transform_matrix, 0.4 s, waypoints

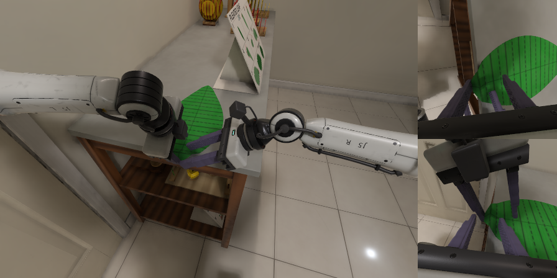R 451 121 17, 3 82 -56, 100 -2 2, 53. L 477 153 13, 42 -1 -91, 91 -2 42, 72. Base. Head 10 46. Camera 149 14 402, 69 12 -72, 17 -99 0
right matrix: 0.000 1.000 0.030 0.451 0.565 -0.025 0.825 0.121 0.825 0.017 -0.565 0.017; gripper: 0.053
left matrix: 0.025 0.907 0.421 0.477 1.000 -0.023 -0.010 0.153 0.001 0.421 -0.907 0.013; gripper: 0.072
base: 0.000 0.000 0.000
head: 0.170 0.798

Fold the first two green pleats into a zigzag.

right matrix: 0.009 1.000 0.023 0.451 0.573 -0.024 0.819 0.119 0.820 0.006 -0.573 0.013
left matrix: 0.024 0.907 0.421 0.481 1.000 -0.022 -0.009 0.153 0.001 0.421 -0.907 0.020
